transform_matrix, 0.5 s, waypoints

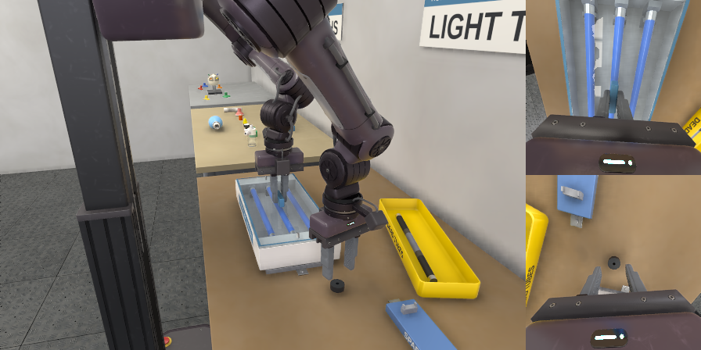R 342 -299 53, 1 0 -100, -94 -34 -1, 44. L 291 -34 85, 0 1 -100, 100 -1 0, 12. Base. Camera 98 -844 483, 17 91 -38, 98 -20 -3
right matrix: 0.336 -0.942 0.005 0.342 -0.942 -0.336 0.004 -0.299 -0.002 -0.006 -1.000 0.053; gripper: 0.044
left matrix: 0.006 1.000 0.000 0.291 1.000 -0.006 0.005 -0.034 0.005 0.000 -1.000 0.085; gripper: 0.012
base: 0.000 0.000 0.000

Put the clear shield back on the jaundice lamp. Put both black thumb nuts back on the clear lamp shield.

left matrix: 0.006 1.000 0.000 0.291 1.000 -0.006 0.005 -0.034 0.005 0.000 -1.000 0.082; gripper: 0.044
